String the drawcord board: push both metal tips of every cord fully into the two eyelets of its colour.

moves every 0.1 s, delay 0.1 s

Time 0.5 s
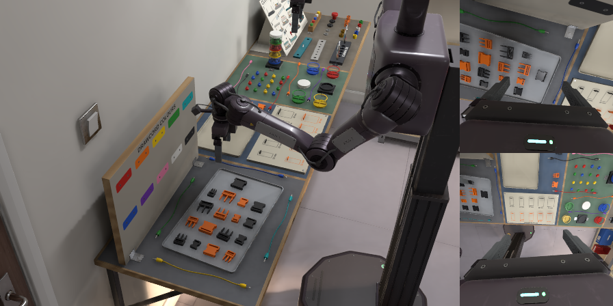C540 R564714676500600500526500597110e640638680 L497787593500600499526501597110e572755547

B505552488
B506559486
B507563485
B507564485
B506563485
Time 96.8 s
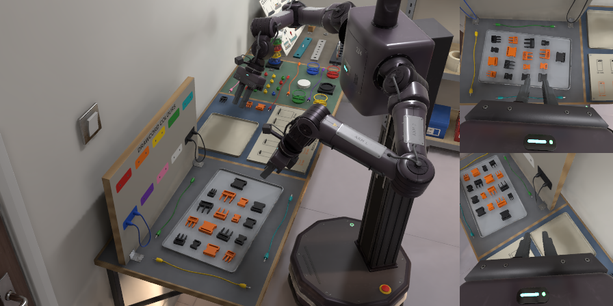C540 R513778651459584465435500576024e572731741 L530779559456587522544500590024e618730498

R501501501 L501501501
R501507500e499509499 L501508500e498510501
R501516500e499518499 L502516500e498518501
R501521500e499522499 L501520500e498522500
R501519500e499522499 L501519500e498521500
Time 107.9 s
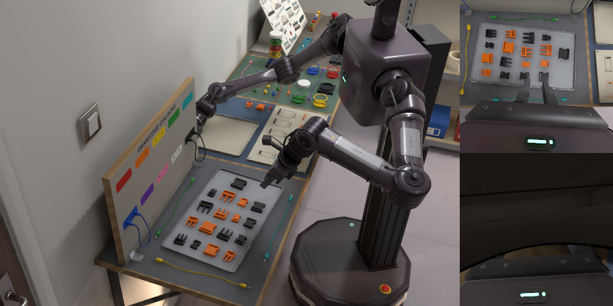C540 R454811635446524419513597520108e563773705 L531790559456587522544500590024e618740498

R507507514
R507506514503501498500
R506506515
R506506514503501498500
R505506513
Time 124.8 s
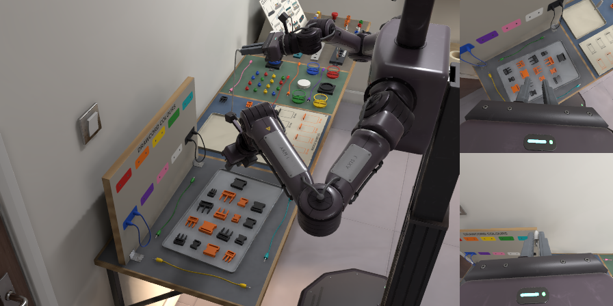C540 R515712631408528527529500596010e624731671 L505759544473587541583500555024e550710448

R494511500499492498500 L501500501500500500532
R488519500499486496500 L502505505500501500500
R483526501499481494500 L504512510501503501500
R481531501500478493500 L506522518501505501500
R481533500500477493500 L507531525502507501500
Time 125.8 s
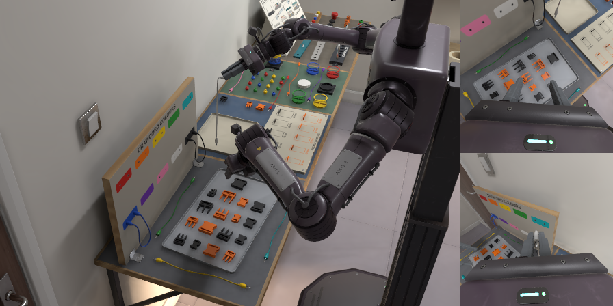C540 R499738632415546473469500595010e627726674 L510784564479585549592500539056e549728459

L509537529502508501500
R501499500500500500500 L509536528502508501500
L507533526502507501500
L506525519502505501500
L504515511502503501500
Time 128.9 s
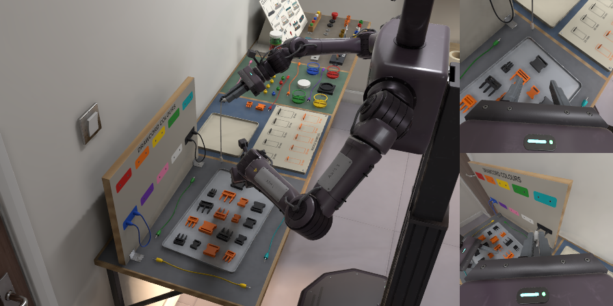C540 R504761630418550471466500594010e634730672 L515807581487582556597500523056e550739471

R529529488501500498500
R530529488
R529529488501500498500
R529530488
R529529488500500499500
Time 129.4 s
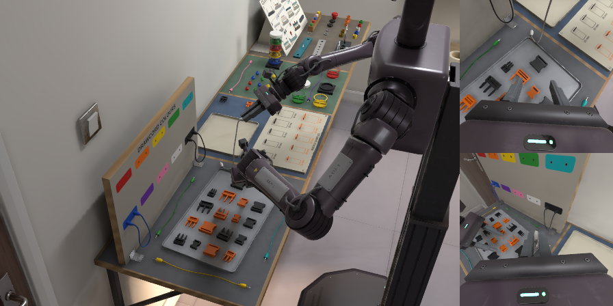C540 R519777623420554472466500594010e646731671 L515807581487582556597500523056e550739471

R530529487501500498500
R530529487501500498500
R530529488501500498500
R530529488
R530529488501500498500
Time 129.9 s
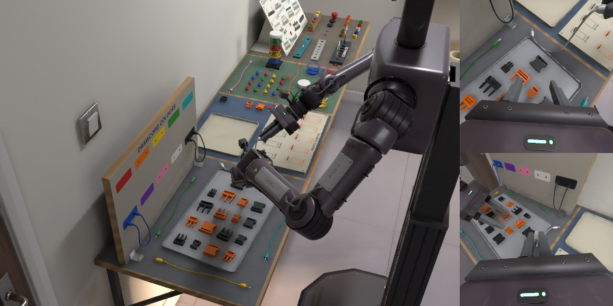C540 R535794616422557472466500594010e655731669 L515807581487582556597500523056e550739471

R529529488
R529529487501500498500e508504494
R529529487
R530530488501500498500
R529529488
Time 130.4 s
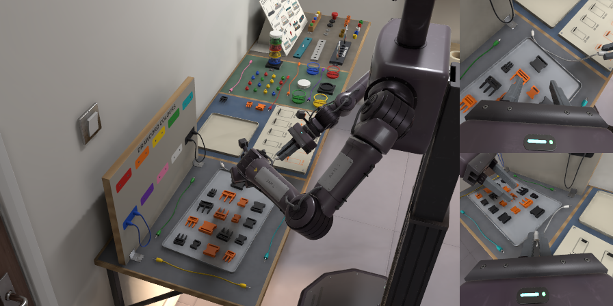C540 R551810609424559473466500594010e660733665 L515807581487582556597500523056e550739471

R527527489500500498500
R523524491
R518520493
R513516494501500500500
R509512496
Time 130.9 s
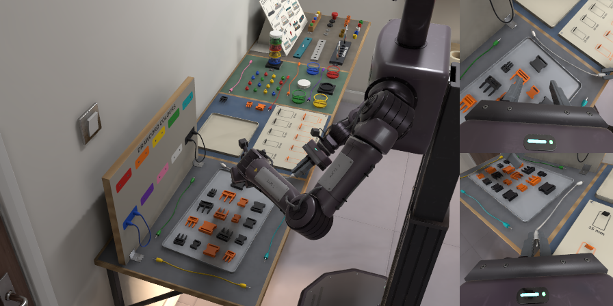C540 R563824604426561473466500594010e664737660 L515807581487582556597500523056e550739471

R506508498
R504505499500500500514
R502502498
hold
hold
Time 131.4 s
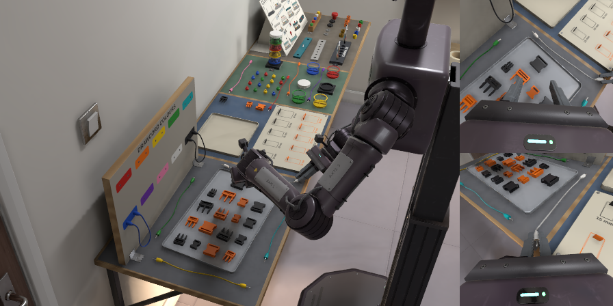C540 R565827603426561473466500594019e664738658 L515807581487582556597500523056e550739471

R501499500
R501495500
R502489501
R502481502500501499500
R500476503500502499500
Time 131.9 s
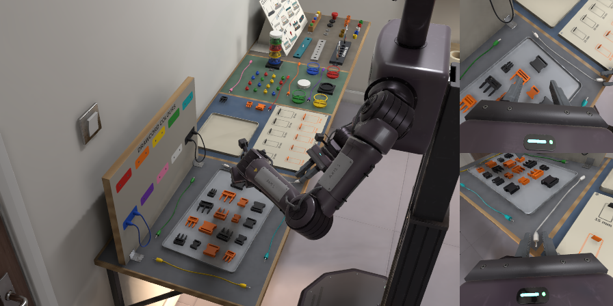C540 R566824604426562473466500594024e665735661 L515807581487582556597500523056e550739471

R491478506500505499500
R479483509501509498500
R467490513501513496500
R460495516501516495500
R457497517501517495500e479527484
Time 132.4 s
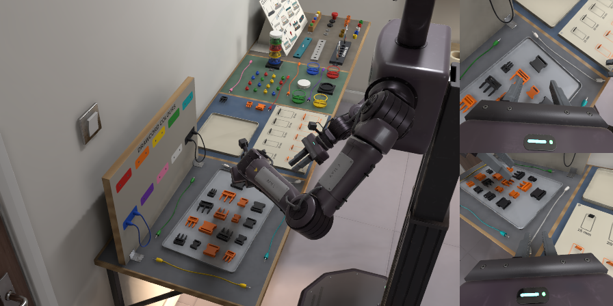C540 R555815609426566486482501598024e662739659 L515807581487582556597500523056e550739471

R457497517501518495500e475527482
R457496517500518495500
R458497516500517495500
R458497516500517495500
R458497516499517495500
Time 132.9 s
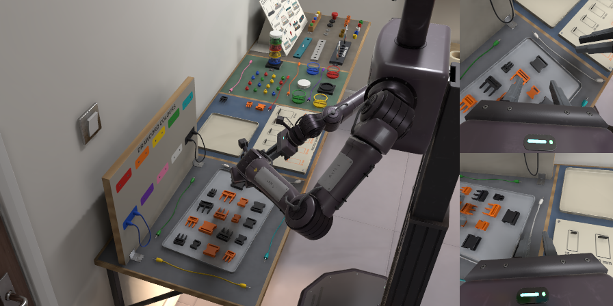C540 R531814619432573511516500599024e646753647 L515807581487582556597500523056e550739471

R460497516499517495500
R464497514499515495500
R474497510499511497500
R485498506499507498500
R494499503
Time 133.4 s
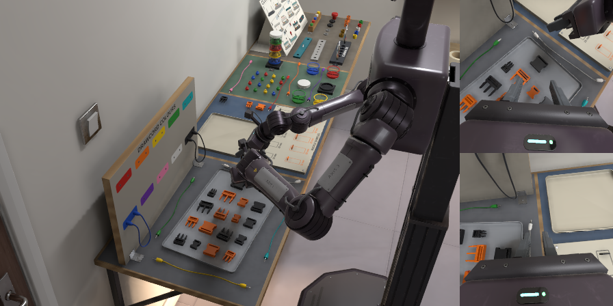C540 R512813627443578526541500591024e628759638 L515807581487582556597500523056e550739471

R498498501500501500500
L501499500
hold
hold
R501500500500500500497
hold
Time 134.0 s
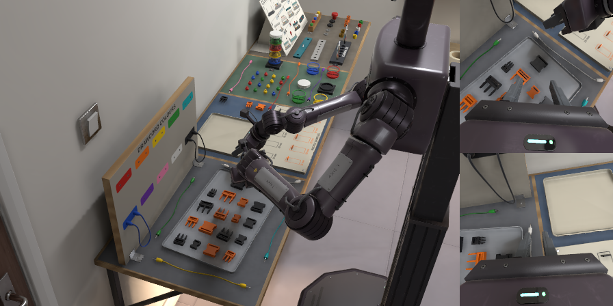C540 R510813628444579527543500590024e627759637 L515807581487582556597500523056e550739471

R499502500
R495507499499501498500
R490514499498501496500
R484521498497501495500
R484523497497501495500
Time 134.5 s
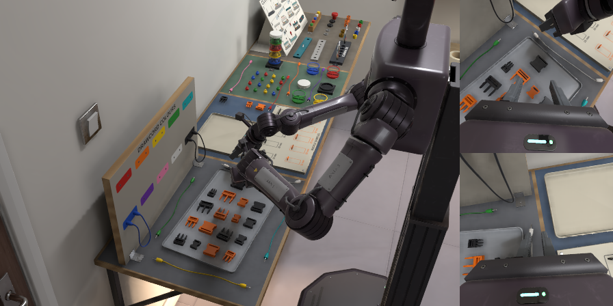C540 R506819627449582525545500590021e621760632 L515807581487582556597500523056e550739471

R489520497498501496500
R495516498499501497500
R499511500
R501507501
R501504500
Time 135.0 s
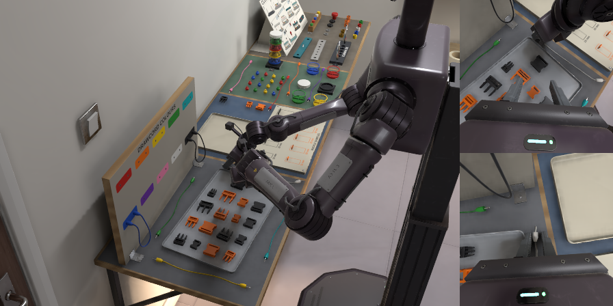C540 R502828627453585524546500589021e615759628 L515807581487582556597500523056e550739471

R501502500
R501501500500500501479
hold
hold
hold
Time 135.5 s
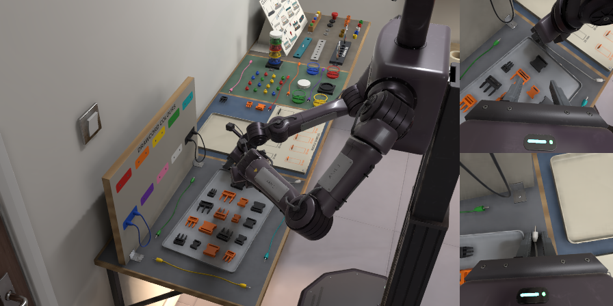C540 R502828627453584525546500589011e615759628 L515807581487582556597500523056e550739471

hold
hold
R501500499
R502495499
R503488499e501499505
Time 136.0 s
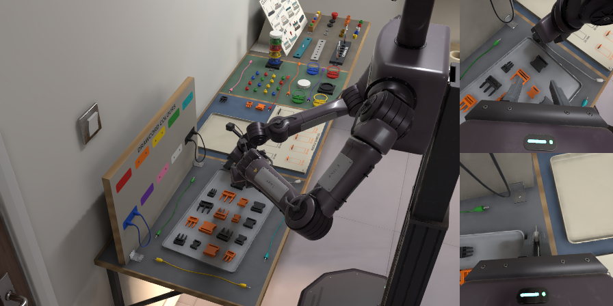C540 R502828627452585524546500589010e615759628 L515807581487582556597500523056e550739471

R504476499
R505465499500499501500
R507458499501497502500
R508454499502496504500
R508451500503495505500
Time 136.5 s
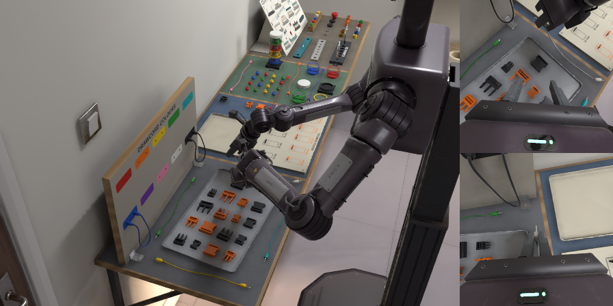C540 R505808626449583524542501591010e621759633 L515807581487582556597500523056e550739471

R508450500503494506500
R507449500503493507500
R508449500502493507500
R508448499502493508500
R508449499502494508500
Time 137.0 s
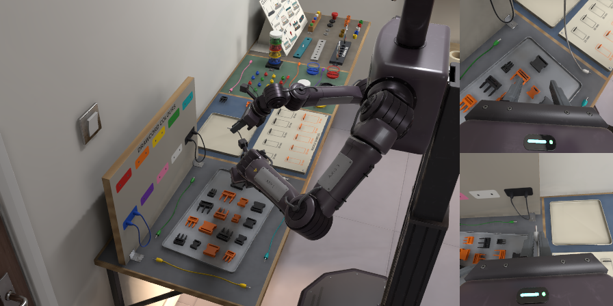C540 R509780625436574520530500595010e630759638 L515807581487582556597500523056e550739471

R507449495502493507500
R506449491502492507500
R505451486502492507500
R503454480501492507500
R500466475501493506500
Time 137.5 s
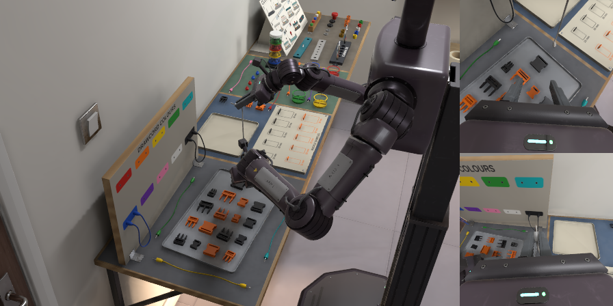C540 R511753619424564512516500599010e630761630 L515807581487582556597500523056e550739471

R496478471500494504500
R493489466500495502500
R491496460500495500500
R491499459500495500500
R491499457500495500500
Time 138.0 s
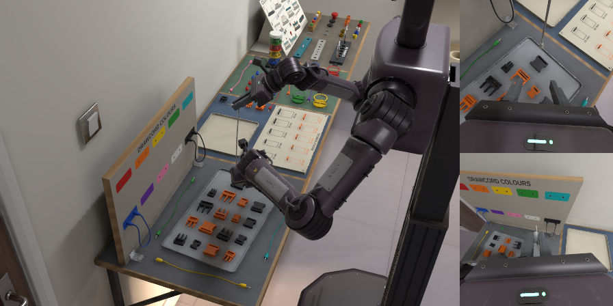C540 R506747600421561505506500600010e619758635 L515807581487582556597500523056e550739471

R492500458500495500500
R492499459499495500500
R493499463499495500500
R494499468500496501500
R495499475500497501500
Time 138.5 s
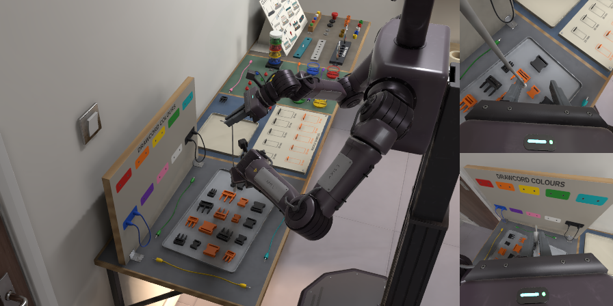C540 R501747579421561498498500600010e605754634 L515807581487582556597500523056e550739471

R496499481500497500500
R498499485
R500499490 L501499500
R501499496 L499500494501500501500
R501499499499499500500 L496501487502500501500
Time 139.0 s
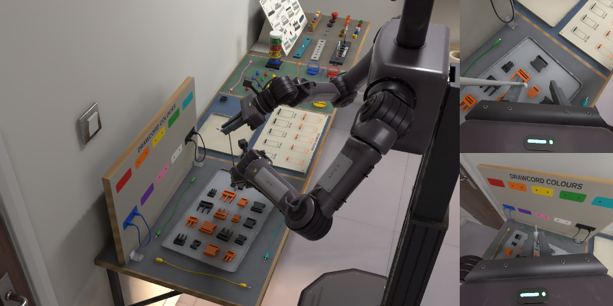C540 R499747571421561496495500600010e600752632 L514807580486581557597500523056e550739470

L492502477503500501500
L488504469504500501500e505487478
L486505465505500501500
L486504466505500501500
L490503474503500501500
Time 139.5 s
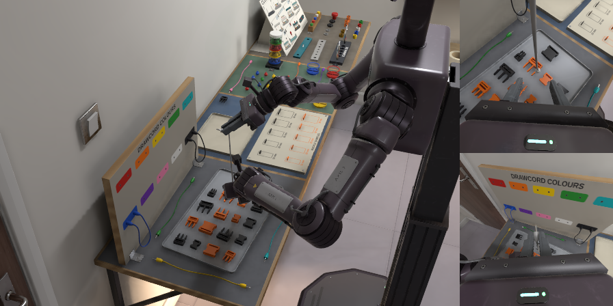C540 R499747571421561495494500600010e601753630 L507810564485576563597500523056e554732458

L494501485502500501500
L498501494
L500500498
hold
hold
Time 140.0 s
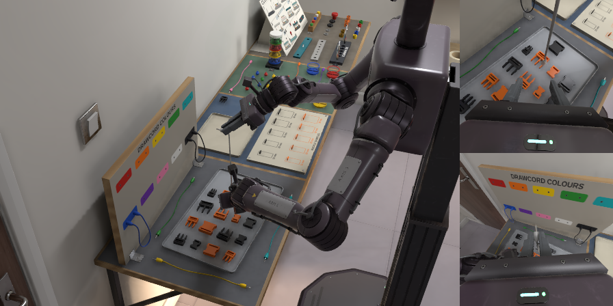C540 R499747571421561495494501600010e601753630 L505810559485575564597500523056e555731456

hold
hold
hold
R502499502 L502499502
hold
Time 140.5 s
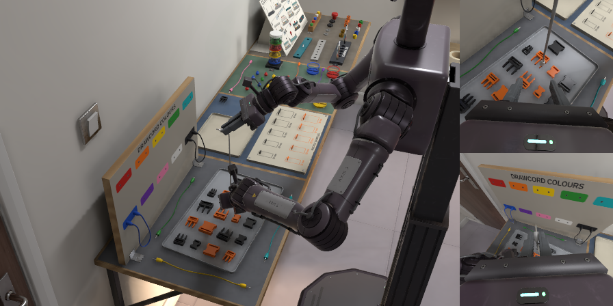C540 R499747571421561495494500600010e601753631 L505810559485575564597500523056e555731456

hold
hold
hold
hold
hold
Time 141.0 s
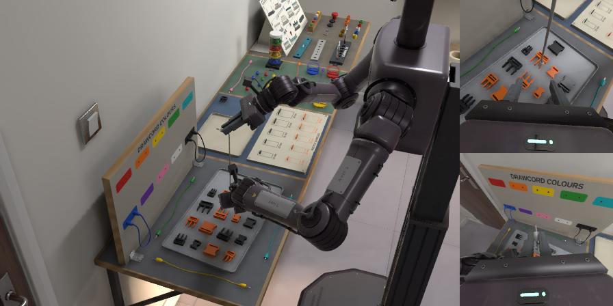C540 R499747572421561495494500600010e601753631 L505810560485575564597500523056e555731456

hold
L501500505500500500470
L501500510
L501501516
L500502521
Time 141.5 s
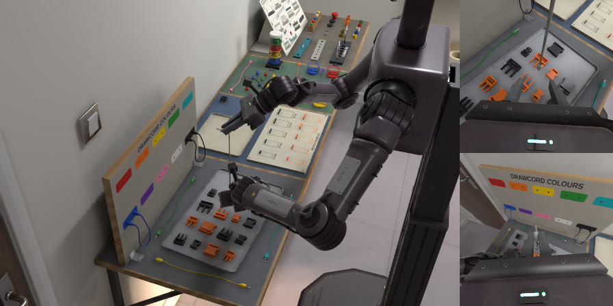C540 R499747571421561495494500600010e601753631 L505811563485575564597500523038e554733459

L499502522500501500500
L498502519
L498502516
L499503513
L499502509
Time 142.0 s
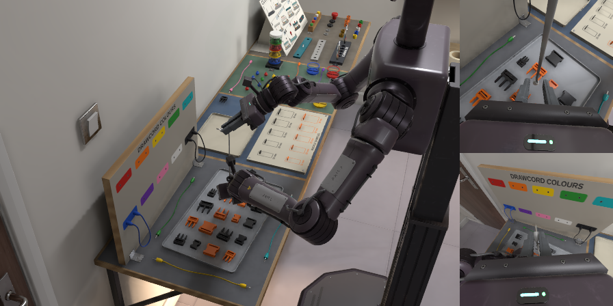C540 R499747572421561495494500600010e601753631 L504812573486575564597500522026e551737467

L500501506500500500474
hold
hold
hold
hold
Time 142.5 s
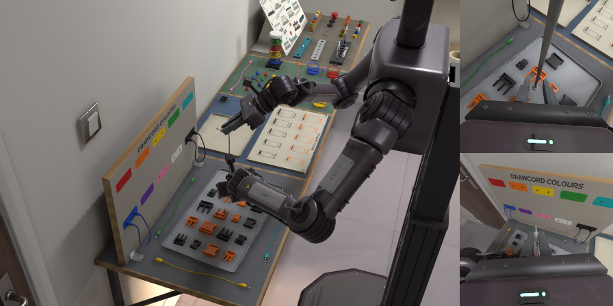C540 R499747572421561495494500600010e601753631 L503813575486575565597499522012e551738468

hold
R501500501 L500499500500500501500
R500503503500501500500 L497498498501503504500
R498508506500502499500 L493497495502506507500
R494514510499504497500 L485494491503510512500
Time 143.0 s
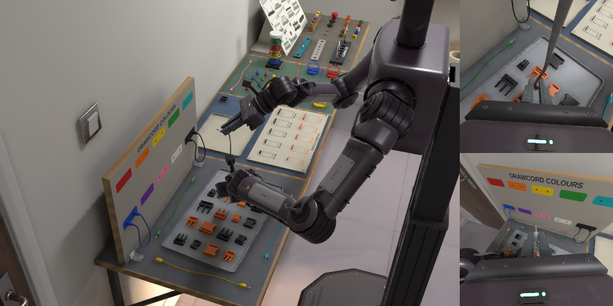C540 R498749573422562496496500600010e601753631 L502812574485573566598505518010e551737467

R491519513499505495500 L479492487504515517500
R490522515499506495500 L476491485505517520500
R490523516498507495500 L475490485506516521500
R490523517498507495500 L475490485506516523500
R490524517498506495500e498500495 L476490485505515524500
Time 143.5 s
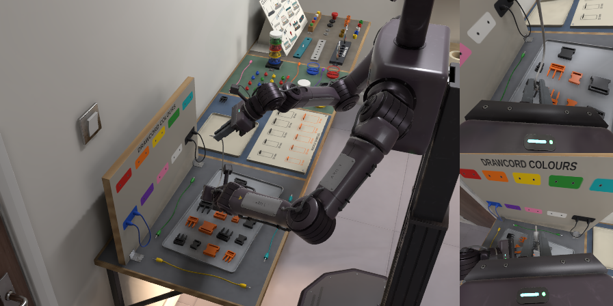C540 R492761581428569503508503600010e602754628 L488808566482559579591540491010e550733463

R489526518498507495500 L477489490505514524500
R487527519498508494500 L480490496505513525500
R486530521497508493500 L482490504504512526500
R485532522497509493500 L485490510504511526500
R485534523497509493500 L486490513504510526500
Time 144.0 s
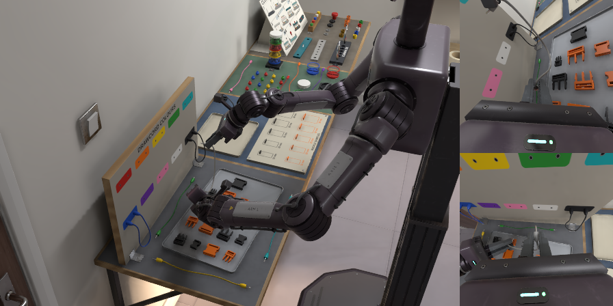C540 R484778591438578510523506597010e599754624 L476803565478541589558579478010e547732467

R484533523497509493500 L487490513504509526500
R484529521497508494500 L487489513504508527500
R483522518498507496500 L487489513504507527500
R482513514499504497500 L487490512503506526500
R482505511500502499500 L489491511503505524500
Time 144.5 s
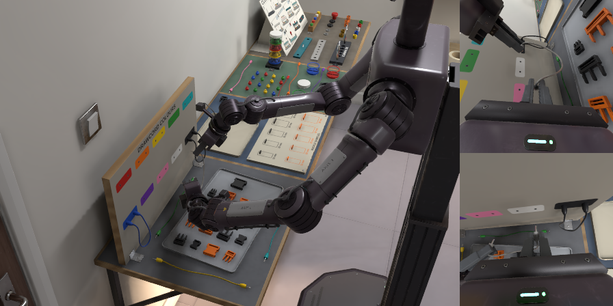C540 R474793602448584514537508593010e591749618 L468798572477522595509598480010e543735476

R486500508500501500500 L492492509503503519500
R491499505 L496495506502501512500
L499496503501500506500
L501497501500500502500
hold
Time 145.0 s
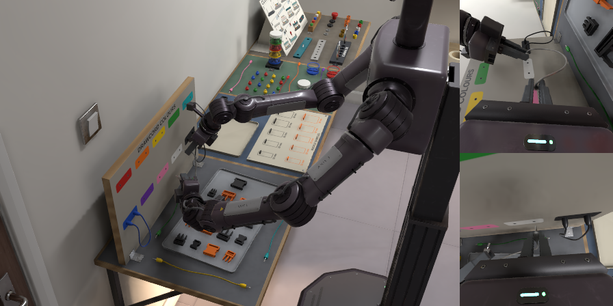C540 R469793604448584514538508592010e587746617 L465796575476513596488598483010e542737481

hold
R501499501
hold
hold
hold
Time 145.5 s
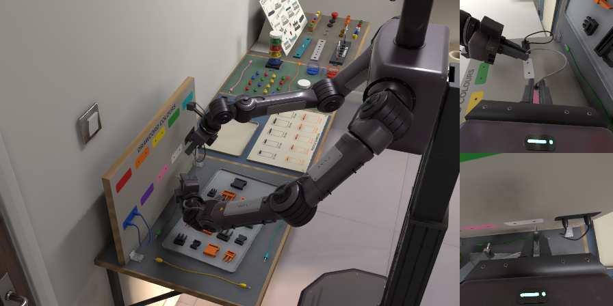C540 R469793605448584514538508592010e587746617 L465796575476514596488598483010e542737481

hold
hold
hold
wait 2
R501499501
R499498501
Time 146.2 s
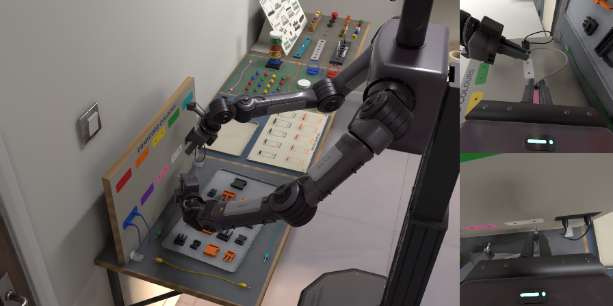C540 R469793605448584514538508592010e587746617 L465796575476514596488598483010e542737481

R498498501
R499498500499499500500
R499499501
R498499502
R496499503
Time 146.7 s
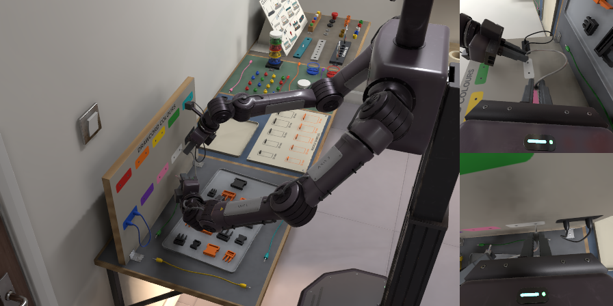C540 R467793605448585513537508593010e585745616 L465796575476514596488598483010e542737481

R496499503
R496499503
R496499503
R496498503
R496498503
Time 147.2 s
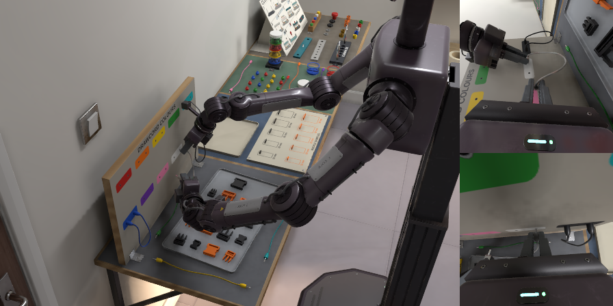C540 R465793606449585513537508593010e582743615 L465796575476514596488598483010e542737481

R495499503
R494499504
R493499504
R493499504
R493498504
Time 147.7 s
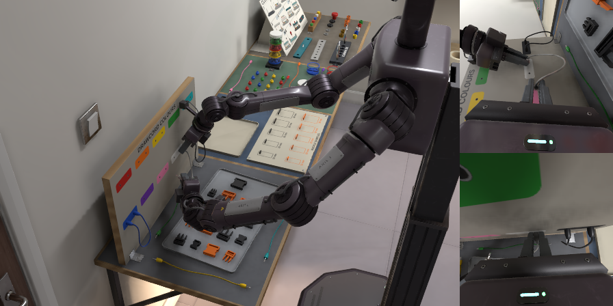C540 R463793606449585513537508593010e580740615 L466795575476513596488598483010e542737482

R491498505
R489499506
R487499506
R499500502500500501500
R499500502500500502500
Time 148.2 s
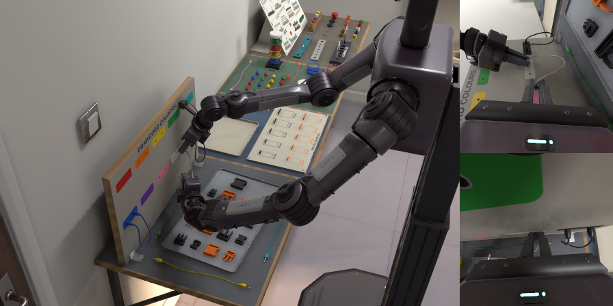C540 R463793606450586512537508593010e579740614 L466795575476513596488598483010e542737482

hold
hold
hold
hold
R500499501501500502500
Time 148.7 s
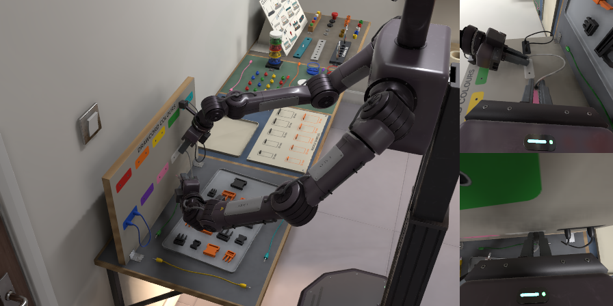C540 R463793606450586513537508593010e580741615 L466796575476513596488598483010e542737482

R501499501
R502498500
hold
hold
hold
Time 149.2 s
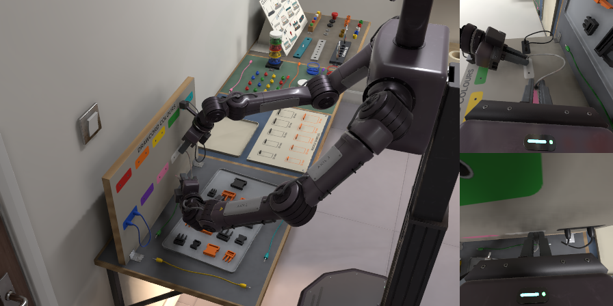C540 R463793606449585513537508593010e582742615 L465796575476514596488598483010e542737481

R502498500500500501514
hold
hold
hold
hold
